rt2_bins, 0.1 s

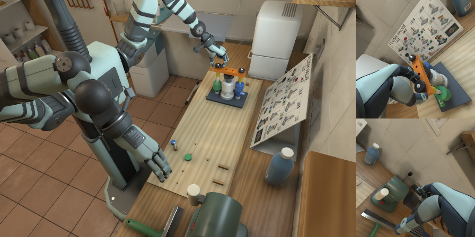R 537 -188 418, 0 0 -100, 100 0 0, 81, tips 13 -10 103, 18 89 104, 3 90 105, -11 90 102. L 361 485 211, -1 0 -100, -92 -40 1, 34, tips 12 -16 104, 20 -62 105, 5 -63 105, -8 -34 55. Base. Camera 786 -354 883, -44 50 -75, 81 57 -9

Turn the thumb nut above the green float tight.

0 128 128 128 128 128 128 0 128 128 128 128 128 128 128 128 128 128 128 128 128 128 128 128 128 166 148 128 128 128 128 128 128 128 128 128 128 128 128 128 128 128
